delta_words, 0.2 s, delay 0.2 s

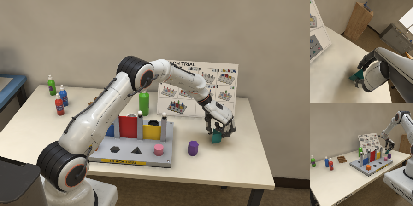R 321 916 1127, 0 100 1, 98 0 -21, 39, tips 21 35 176, 33 94 178, 9 97 178, -14 57 94, -30 55 84. Base. Camera 1736, 1 56 83, 100 -2 0

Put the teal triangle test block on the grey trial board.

R down 8 tipaway 0 close 13t500505500i500492500m500492500r500500500l500500500 B500500500
